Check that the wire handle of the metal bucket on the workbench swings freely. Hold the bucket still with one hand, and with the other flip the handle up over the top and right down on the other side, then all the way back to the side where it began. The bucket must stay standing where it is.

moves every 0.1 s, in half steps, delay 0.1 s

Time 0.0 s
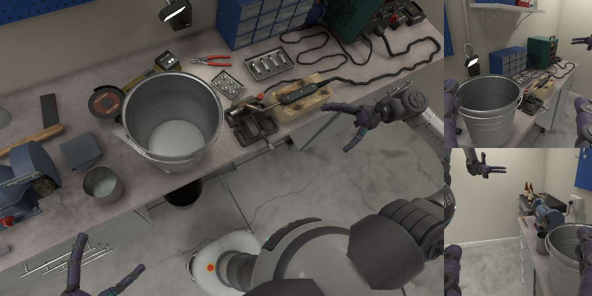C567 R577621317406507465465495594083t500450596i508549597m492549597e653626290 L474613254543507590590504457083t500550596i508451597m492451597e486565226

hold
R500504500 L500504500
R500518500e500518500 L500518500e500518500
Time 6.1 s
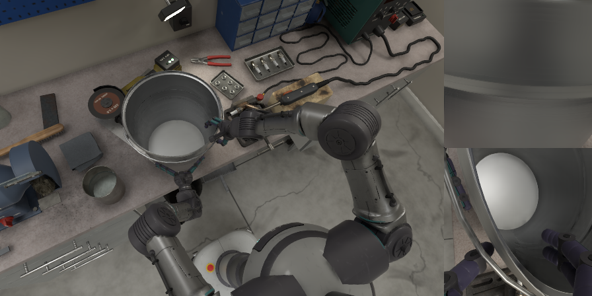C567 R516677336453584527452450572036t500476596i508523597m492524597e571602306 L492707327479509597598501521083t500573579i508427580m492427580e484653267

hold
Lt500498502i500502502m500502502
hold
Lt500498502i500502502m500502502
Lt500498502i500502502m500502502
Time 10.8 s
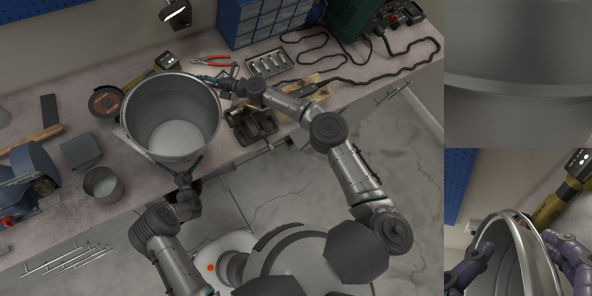C567 R508672377415533541546585527036t500476597i508523597m492525597e583643323 L492707327479509597598500521083t500569583i508429581m492431584e484653267

Rm500499500
hold
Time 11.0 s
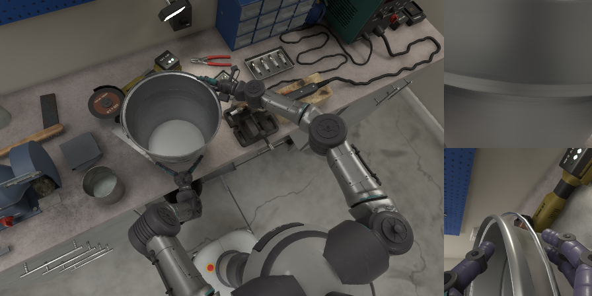C567 R508673377416533542544587522036t500476597i508523597m492523597e583643323 L492707327479509597598500521083t500569583i508429581m492431584e484653267

hold
R498488499511492494500
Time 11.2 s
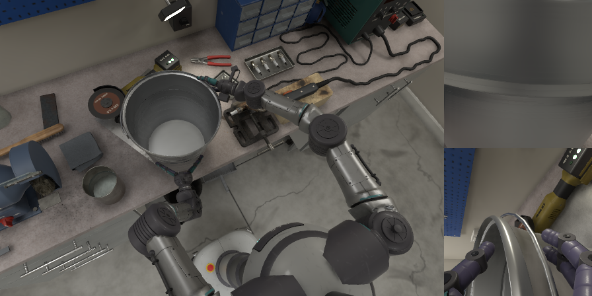C567 R508673377416533542544587522036t500476597i508523597m492523597e583643323 L492707327479509597598500521083t500569583i508429581m492431584e484653267

R496478499520482486500
R499474497525478484500
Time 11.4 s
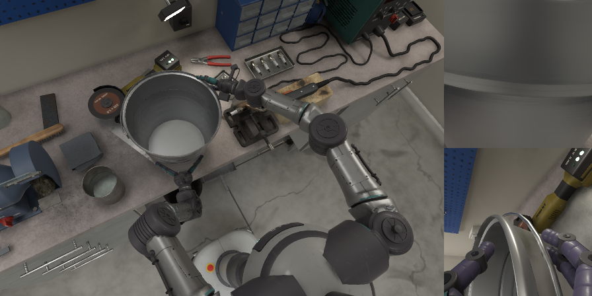C567 R507671377415534540547583531036t500476597i508523597m492524597e582641323 L492707327479509597598500521083t500569583i508429581m492431584e484653267

R501470496525478484500
R504470495525478484500
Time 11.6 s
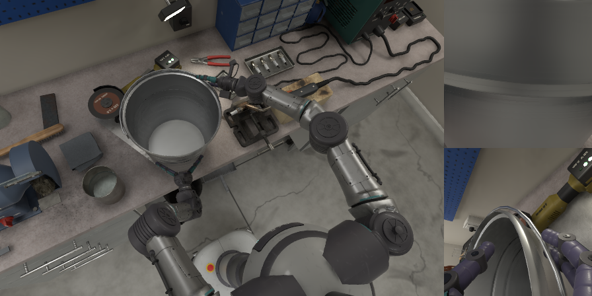C567 R507668376414535536549576543036t500476597i508523597m492525597e582639323 L492707327479509597598500521083t500569583i508429581m492431584e484653267

R504468491525476484500t500500499m500498499
R498468484523478483500
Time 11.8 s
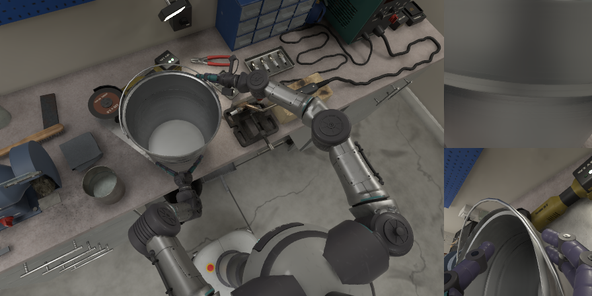C567 R507665376413537532549569554036t500476597i508523597m492525597e583636323 L492707327479509597598500521083t500569583i508429581m492431584e484653267

R489468479523478483500
R485468473523478483500m500497500
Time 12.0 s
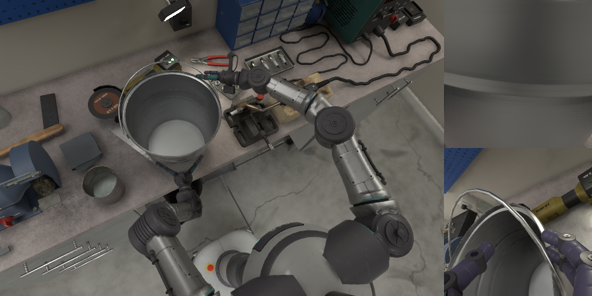C567 R506661373413540528548560564036t500476596i508523597m492525597e583633323 L492707327479509597598501521083t500569583i508429581m492431584e484653267

R488466470523480483500e504468500
R496468471523480483500m500496500
